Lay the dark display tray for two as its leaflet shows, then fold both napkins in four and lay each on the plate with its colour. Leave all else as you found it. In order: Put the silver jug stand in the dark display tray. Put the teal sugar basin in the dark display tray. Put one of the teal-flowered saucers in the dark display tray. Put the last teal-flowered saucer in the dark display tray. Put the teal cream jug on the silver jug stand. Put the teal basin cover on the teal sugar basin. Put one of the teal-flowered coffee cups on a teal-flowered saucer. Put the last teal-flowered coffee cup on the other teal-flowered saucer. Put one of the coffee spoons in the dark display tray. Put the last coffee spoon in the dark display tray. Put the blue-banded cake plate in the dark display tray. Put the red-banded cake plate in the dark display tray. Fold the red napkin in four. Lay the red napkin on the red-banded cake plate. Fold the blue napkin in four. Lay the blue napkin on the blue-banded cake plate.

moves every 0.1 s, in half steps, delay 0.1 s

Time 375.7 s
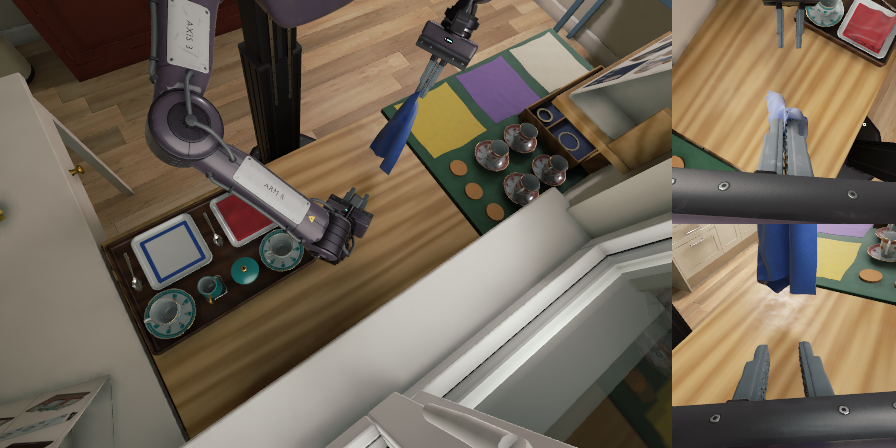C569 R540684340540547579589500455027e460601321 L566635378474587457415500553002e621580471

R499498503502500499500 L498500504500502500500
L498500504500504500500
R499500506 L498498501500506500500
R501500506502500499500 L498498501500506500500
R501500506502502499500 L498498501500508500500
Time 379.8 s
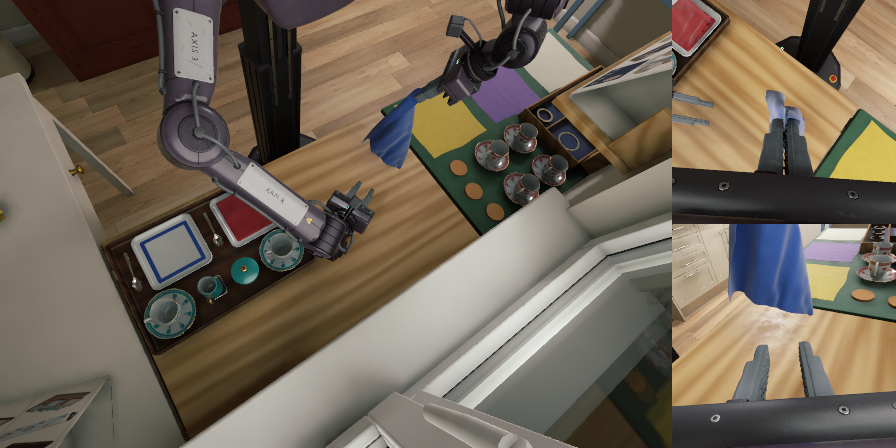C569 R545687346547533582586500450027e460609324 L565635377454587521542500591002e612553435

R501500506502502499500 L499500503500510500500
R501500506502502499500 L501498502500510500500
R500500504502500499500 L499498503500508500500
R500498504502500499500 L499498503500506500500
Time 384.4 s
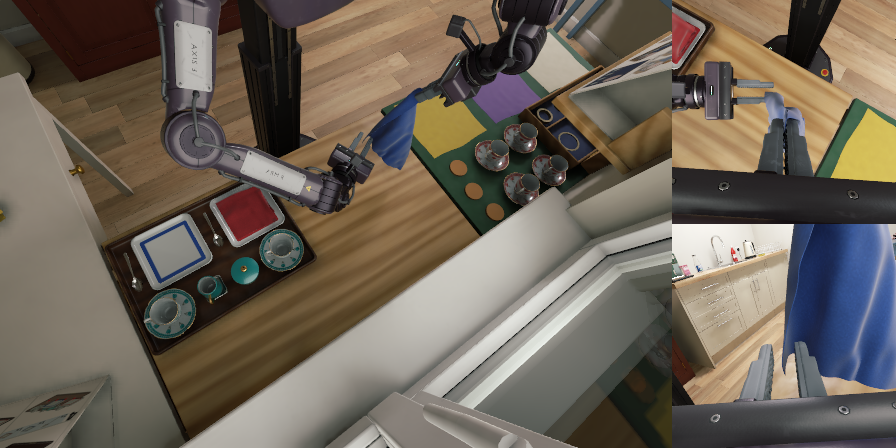C569 R545684383543510590589512456012e455622331 L565635377457586526552500585002e608550431

hold
hold
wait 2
R494498494494500501500 L495502508497500499500
R487496487487502501500 L493506511496500500500
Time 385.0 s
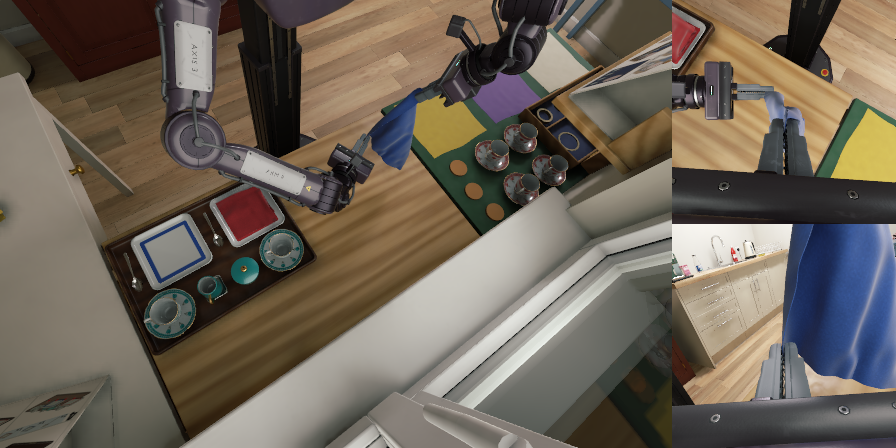C569 R545684383543511590589512456001e455622331 L565635377457587526552500585002e608550431

R481492481480502503500 L488508515496498500500
R478490476478500502500 L486510516494496501500
R477490474475500501500 L484512517493498500500
R477492474475502501500 L485512518494498501500
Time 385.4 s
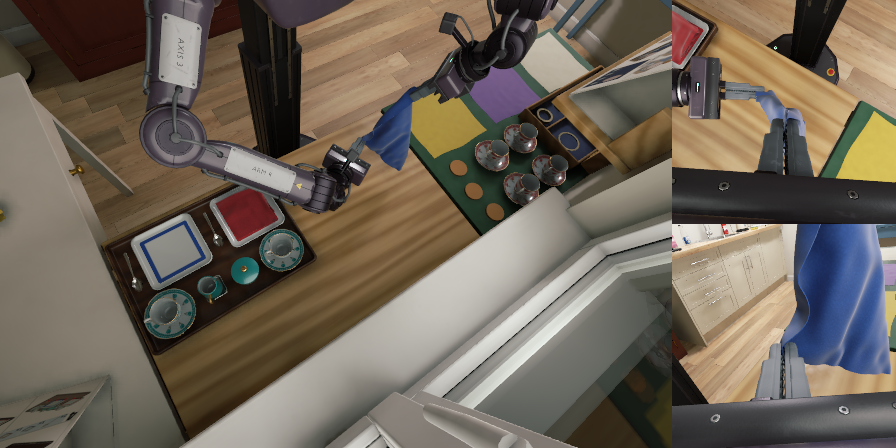C569 R541682378543525587588507454001e449617329 L563638379456587522551504586002e611552435

R478492476476502503500 L485512518494496501500
R478490476477502505500 L484510517494496501500
R479488480478500506500 L486512516493498500500
R479486485479500508500 L486514516493498500500
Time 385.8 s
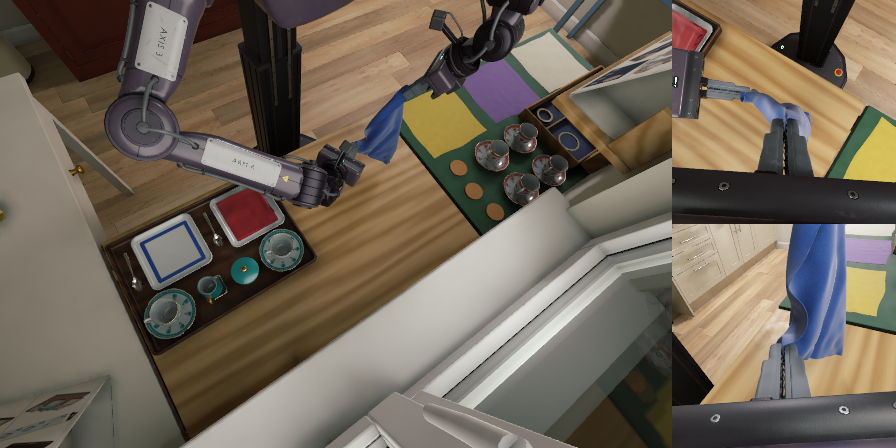C569 R536681372544541580588500452001e442610326 L560640383455588517549508587002e614555440

R480484486480502510500 L486512516496498500500
R477486486481502512500 L486512516494498501500
R479486485480502513500 L485512514493498500500e506504513
R480486486481502512500 L486512516493498500500
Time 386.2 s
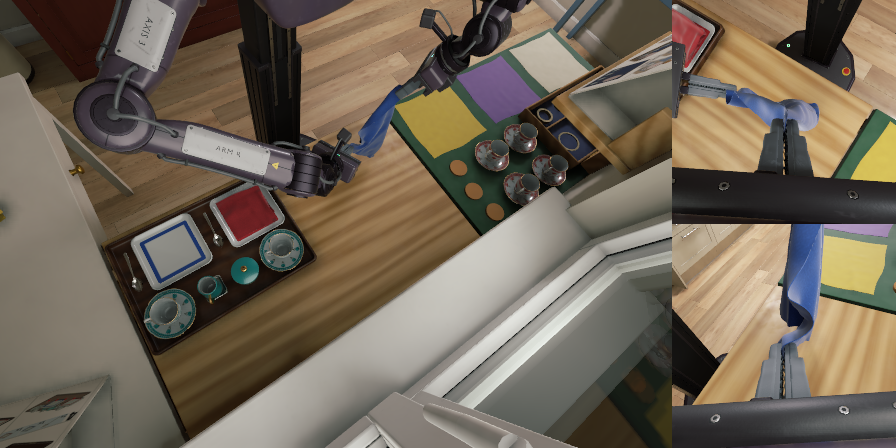C569 R532678369541556572587500451001e436604325 L557644386455589512547512587002e616558444

R480484486480500510500 L486512516493498500500
R478484488481500512500 L486514516496496500500
R480484486481502512500 L486512516496496500500
R480486486480502510500 L487512517493498500500
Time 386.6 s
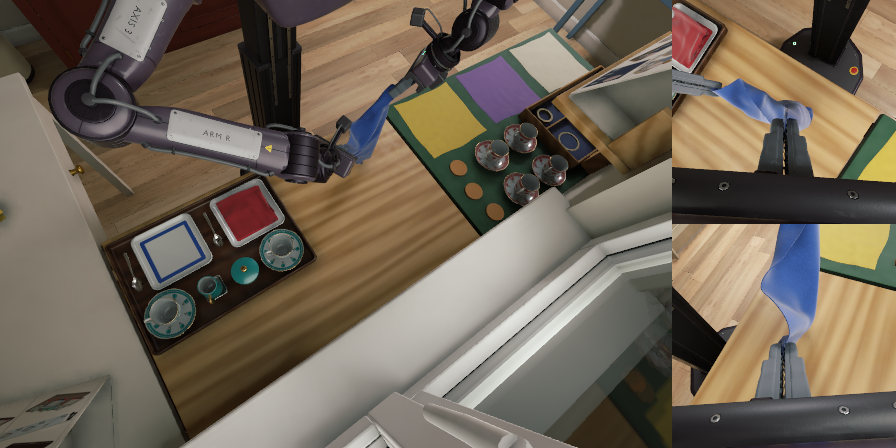C569 R527674365536569563587500450001e433598325 L554647388455589508545515588002e617559447

R480484486479502511500 L486512516493498500500
R481482488480502513500 L484514517493498500500
R482480490478500514500 L484514517493498500500
R484478489474500516500 L485516514493498500500
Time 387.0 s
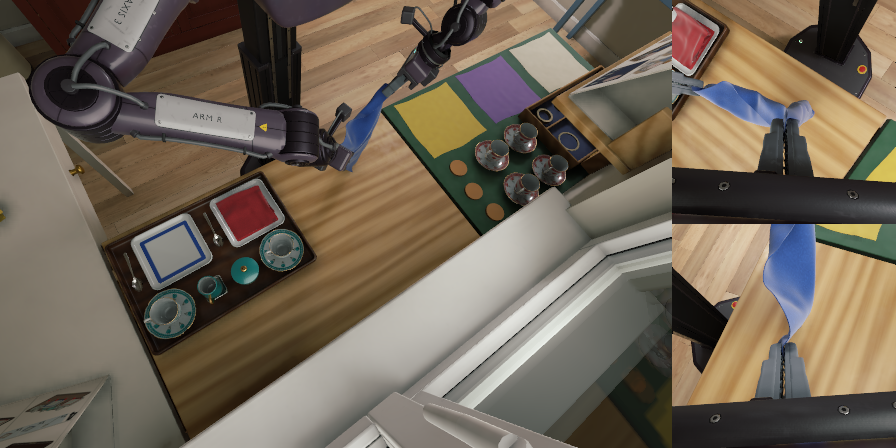C569 R523671362530581550586500449001e431594325 L551650391455589502544520588002e619562451

R487476490474500516500 L485518514491496501500
R487476490474500516500 L484518517491496501500
R487476490474500516500 L484516517491498501500
R487476490474502516500e542482484 L484516517493498500500
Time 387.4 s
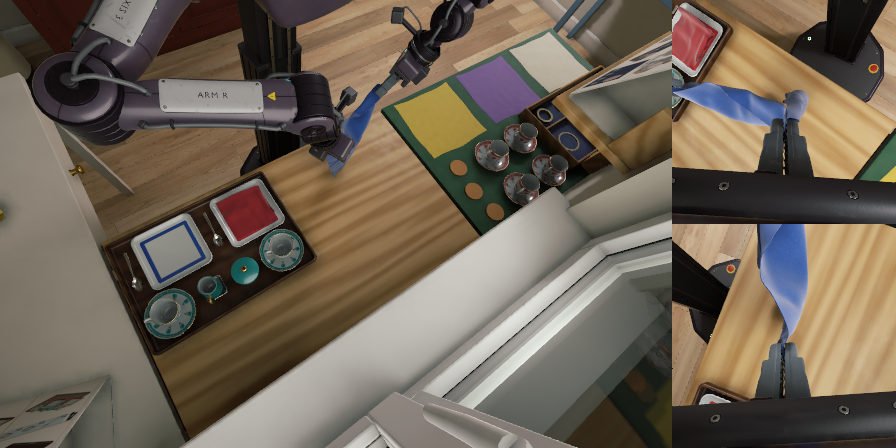C569 R520666359520592533586500449001e434591323 L547654394455589496542525587002e620565454

R487476490474502516500e548472482 L483516515494498501500
R485476491474500516500e555464483 L485516514492498502500
R487478490476500515500e552460485 L485514514491496501500
R488482491480500513500e545464489 L487512513
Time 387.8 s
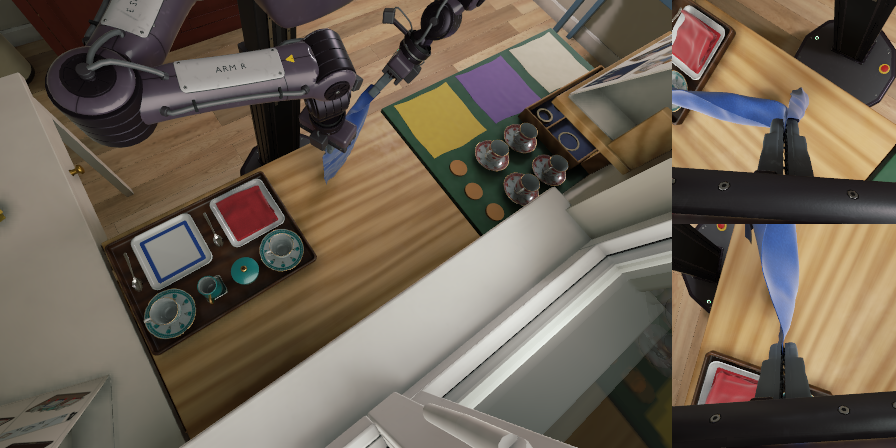C569 R517661356509598515585500448001e443585319 L544658397454588490540530586002e621569457

R493488497488500507500e529480494 L493506507497498499500
Re515492498
hold
hold
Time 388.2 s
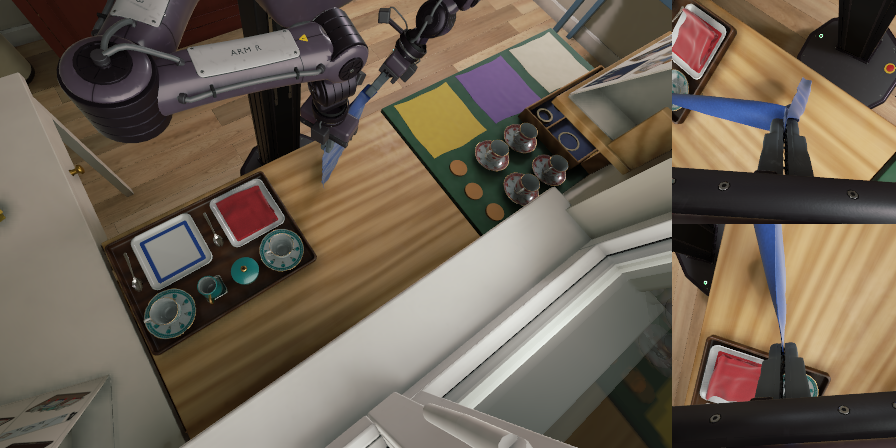C569 R516659355505600507585500448001e449580318 L543659398455588488539532586002e621570458

hold
hold
hold
hold
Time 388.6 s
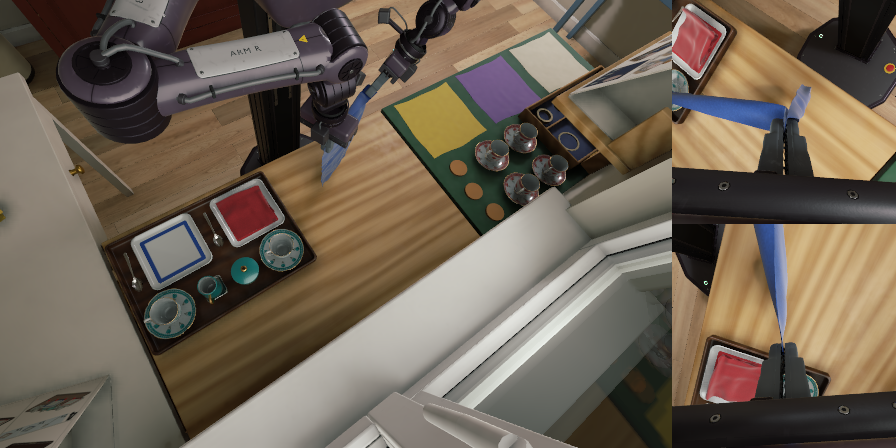C569 R516659355505600507585500448001e449580318 L543659398455588488539532586002e621570458

hold
hold
hold
hold
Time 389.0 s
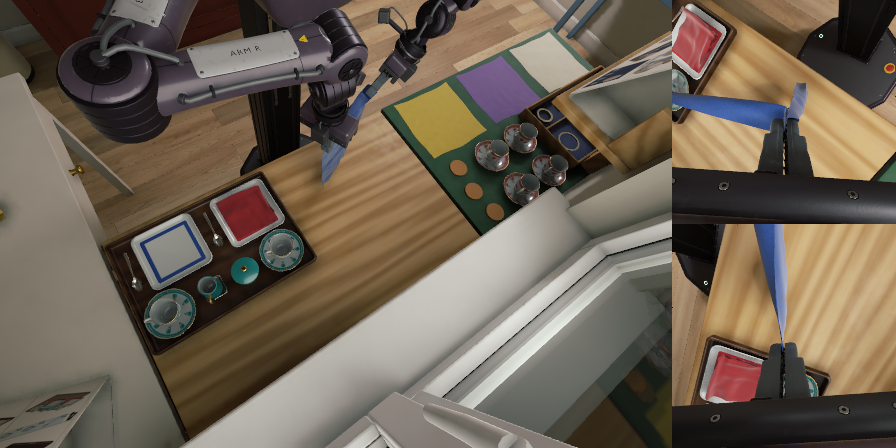C569 R516659355505600507585500448001e449580318 L543659398455588488539532586002e621570458

hold
hold
hold
hold
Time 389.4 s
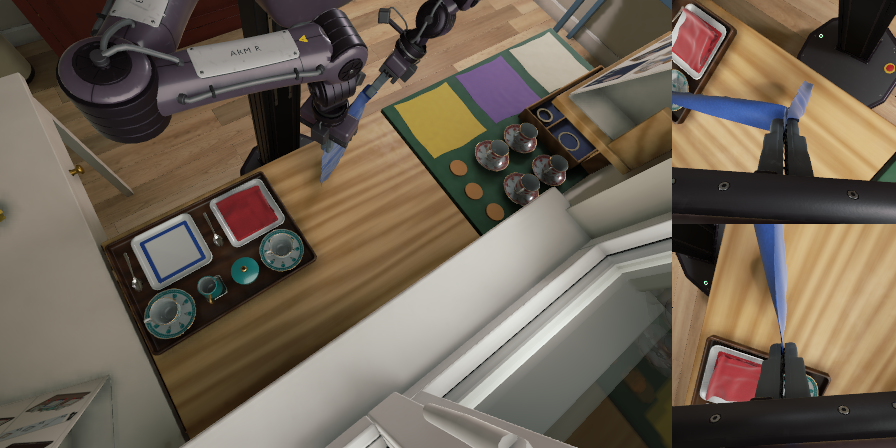C569 R516659355505600507585500448001e449580318 L543659398455588488539532586002e621570458

hold
hold
hold
hold
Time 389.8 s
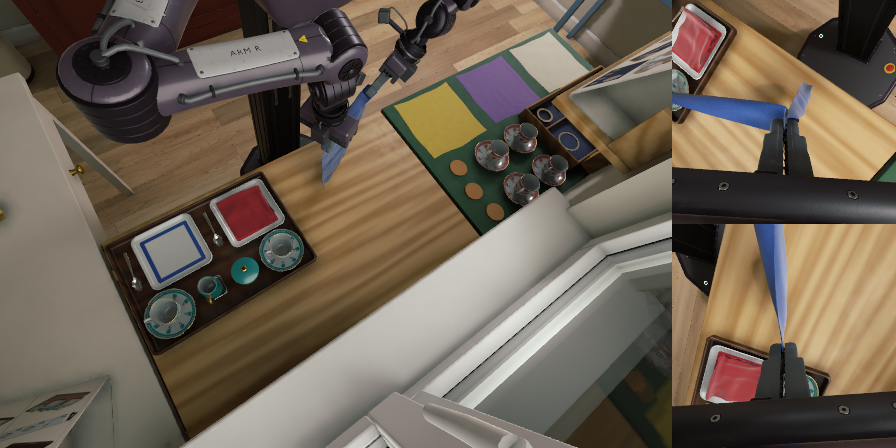C569 R516659355505600507585500448001e449580318 L543659398455588488539532586002e621570458

hold
hold
hold
hold
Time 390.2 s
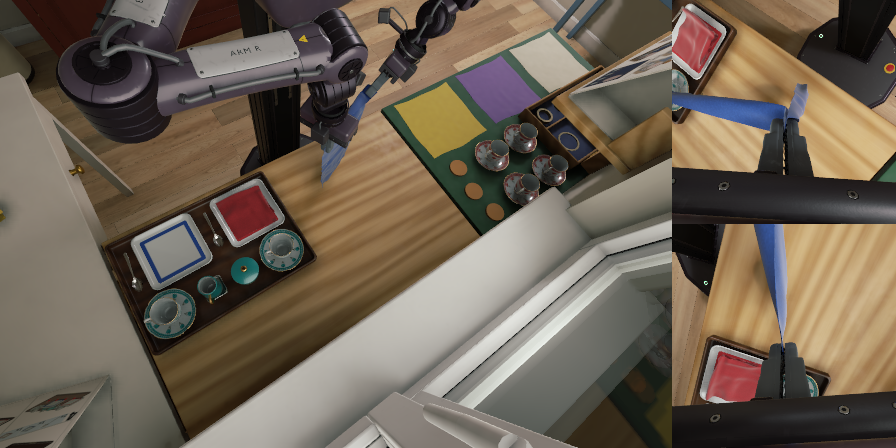C569 R516659355505600507585500448001e449580318 L543659398455588488539532586002e621570458

hold
hold
hold
hold
hold
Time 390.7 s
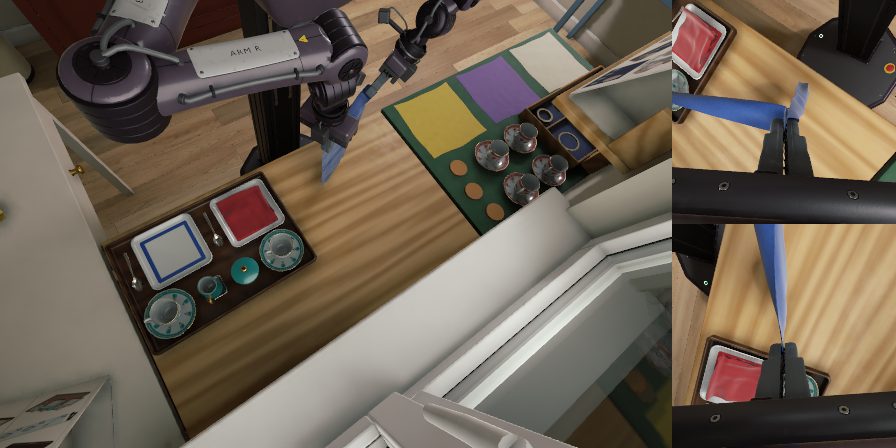C569 R516659355505600507585500448001e449580318 L543659398455588488539532586002e621570458

hold
hold
hold
hold
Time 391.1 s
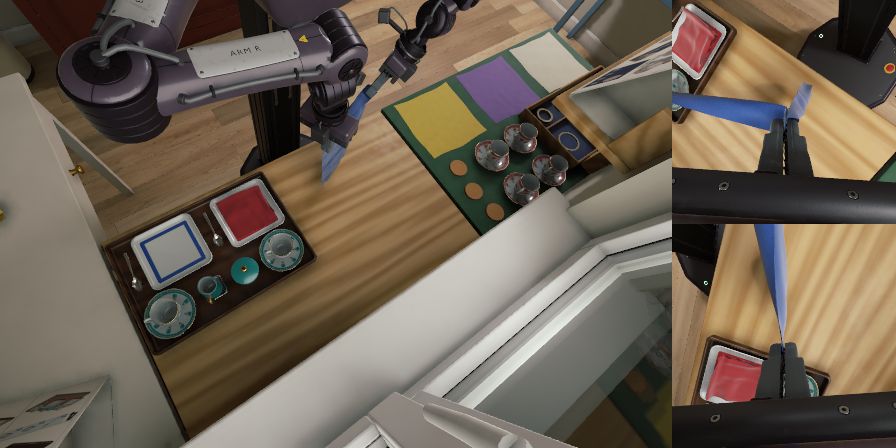C569 R516659355505600507585500448001e449580318 L543659398455588488539532586002e621570458

hold
R505506497 L506508499
R512516493e515494498 L513516494
R520524490e524490497 L520524487
R526526484e528488497 L524528485
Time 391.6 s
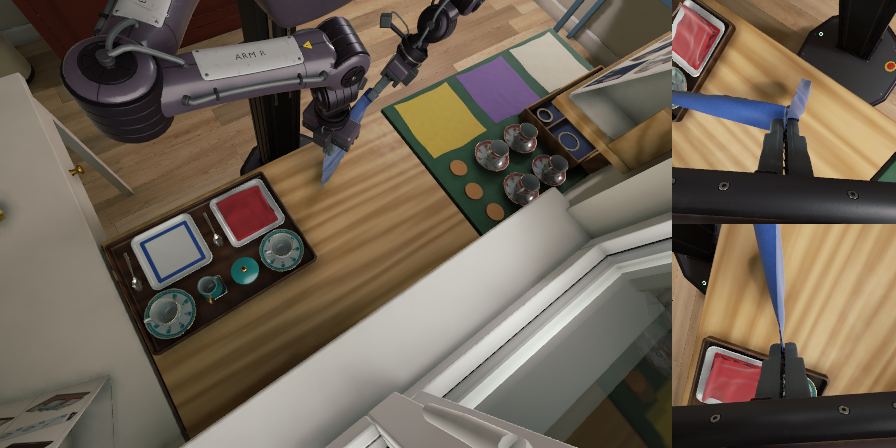C569 R518661354505600507585500448001e451580317 L545661397455588488539532586002e621571458

R527528483e528488497 L527528486
R526528484 L527528486
R526528484 L526528484
R526528484 L526530484
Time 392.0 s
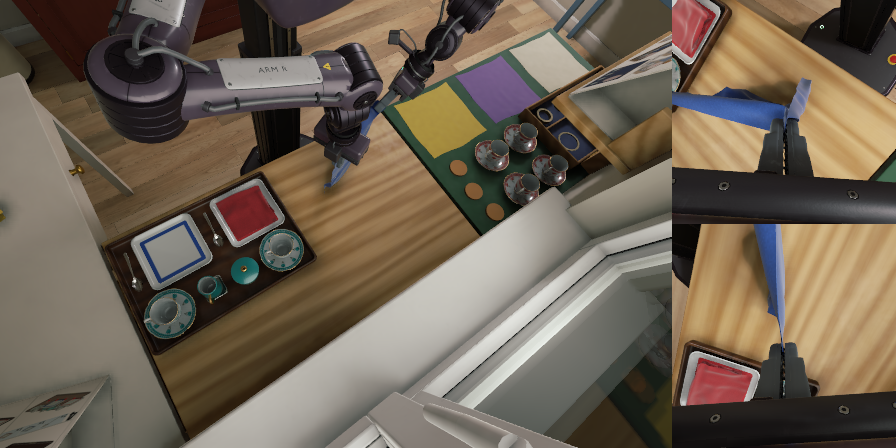C569 R524668350504600508585500448001e456578317 L551668393455588488539532586002e621573457

R526530484 L526530484e498508485
R527528486 L526528484e501504486
R525528487 L526528484
R524528485 L527530486499500498500
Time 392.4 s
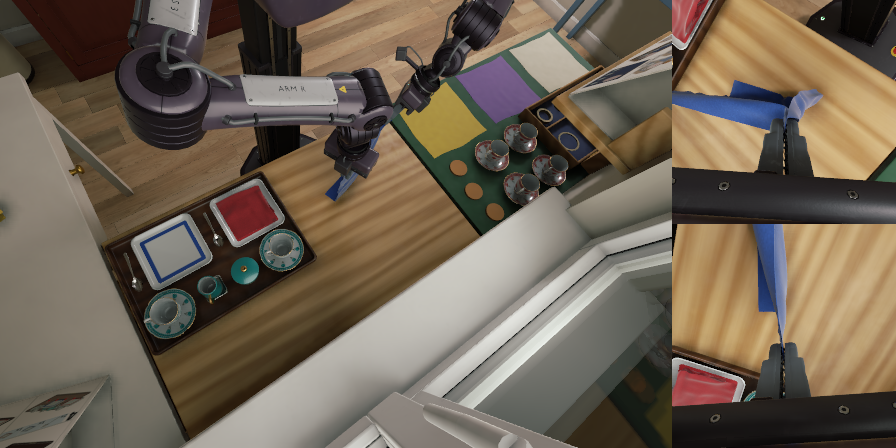C569 R531675347504600508585500448001e462581317 L557675389455588488539532586002e621575455

R526530484 L524530485498500497500
R526530484 L524530485497500495500
R524528485 L526530484497500495500
R524530485 L526530484496500498500
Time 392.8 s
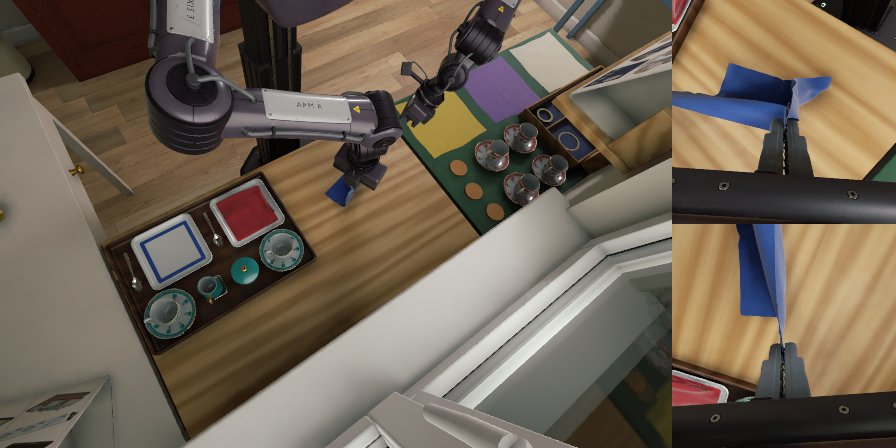C569 R536681343505600508585500448001e467584318 L563682386457589487540532586002e620578452

R524530485 L524530485496500498500
R524530485 L525530487497500495500
R524530485 L524530485497500495500
R526528484 L524528485497500495500
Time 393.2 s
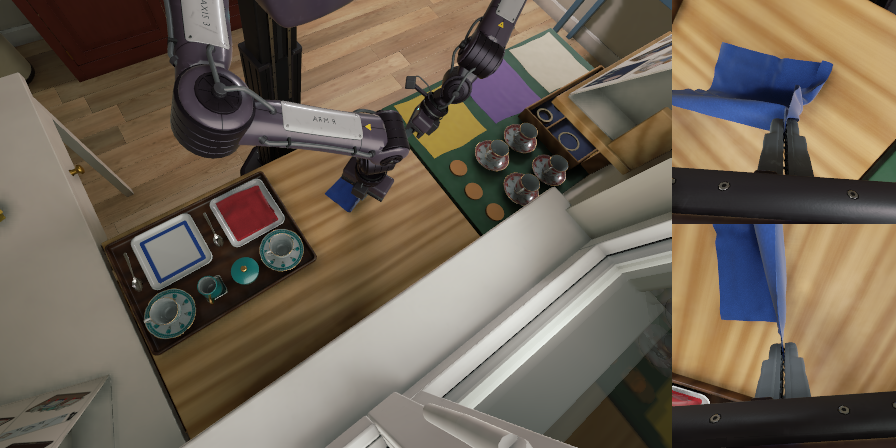C569 R542689339504600508585500448001e473588319 L569689382459590485541533585002e620581450

R526528484 L524530485497500495500
R524530485 L526530484497500495500
R525528487 L524528485497500495500e495510480
R522528486 L522528486497500495500e494508478
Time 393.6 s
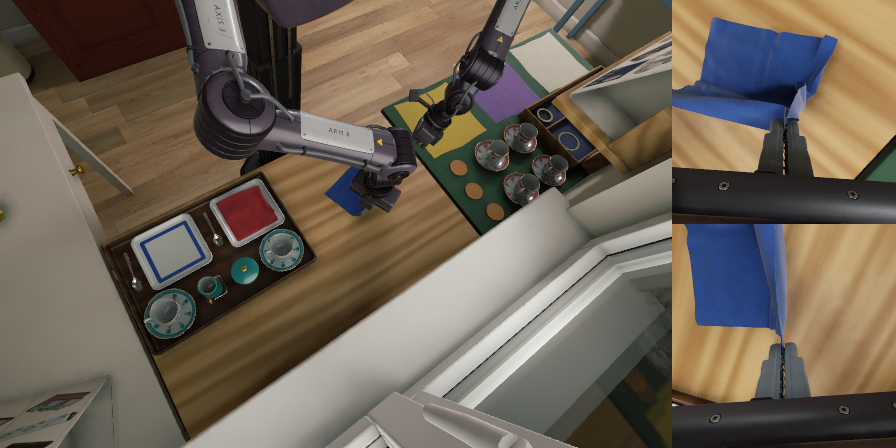C569 R548695336504600508585500448001e479592321 L575695379462591483542533584002e619584447

R520526487 L522526486497498495500e494512483
R520524487 L520524487497500495500e494522487
R520524487 L520524487497500495500e495530496
R520524487 L520524487497500495500
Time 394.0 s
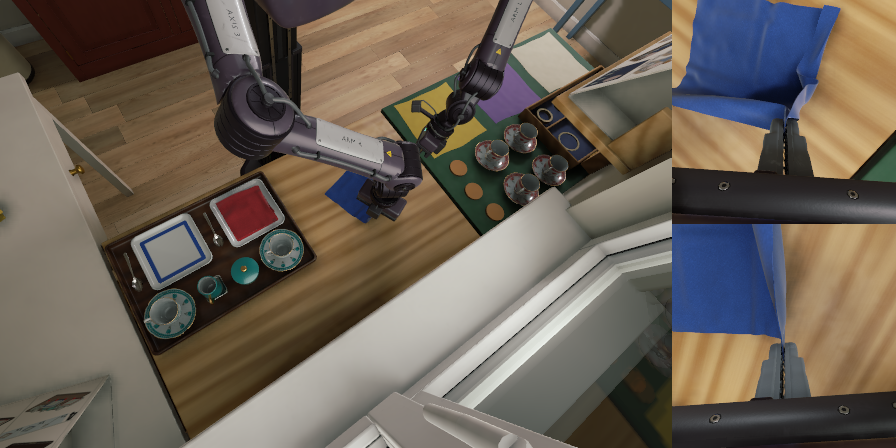C569 R553701333505600508585500448001e485595324 L580702375465592481544533584002e618586444

R520524487 L520524487497500495500
R520524487e536510520 L522524486497500495500
R520524487 L520526487497500495500
R522524486 L522524486497500495500
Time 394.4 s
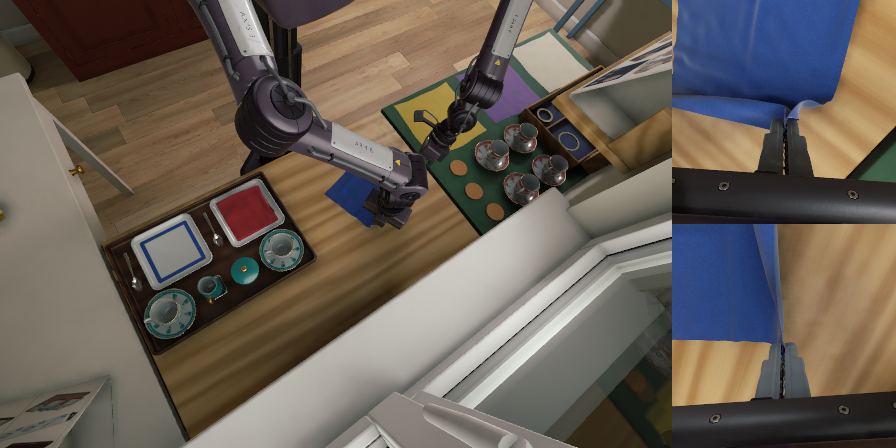C569 R558707330504600508585500448001e491598327 L585707372468593480545534583002e617591442

R520524487 L522524486496500493500
R520522487 L520522487
R518520487 L519518488497500495500
R516516488 L517516490497500495500
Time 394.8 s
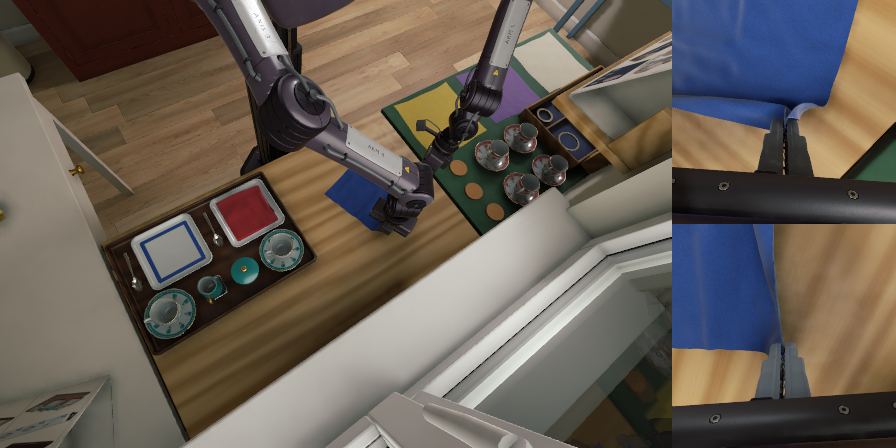C569 R563713327505600508585500448001e498601332 L590713369472593478546534582002e616594439

R515512491 L515514491
R514510492 L514510489498500497500
R514510492 L514508489497500495500
R514510492 L515510491
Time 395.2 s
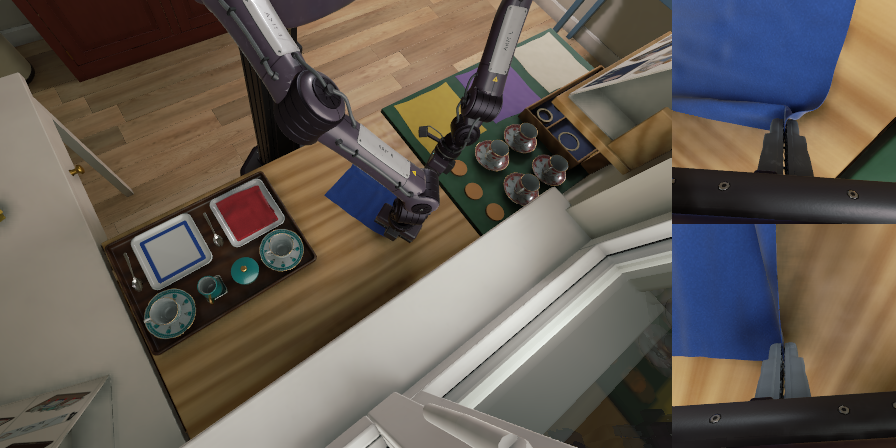C569 R567716324505600508585500448001e504604338 L594716367474594476547534582002e614596437

R513510490 L514510492498500497500
R512506493 L512508493
R506500499 L507504496
hold
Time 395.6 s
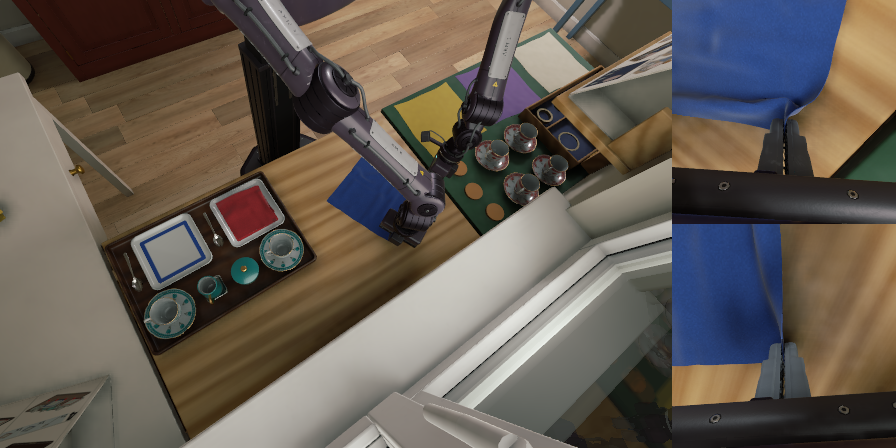C569 R571718322505600508585500448001e511608347 L597718365476594475547534581002e613598436

L497498499499500498500
hold
hold
hold
